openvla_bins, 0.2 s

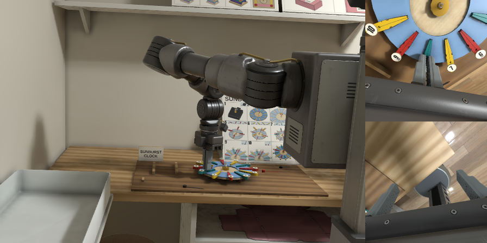R 719 -3 1434, -5 98 18, 89 13 -43, 110. L 87 160 1497, -4 98 18, 54 18 -82, 4. Camera 488, 5 -98 -19

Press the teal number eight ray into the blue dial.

128 128 128 128 128 128 255 128 128 128 128 128 128 0
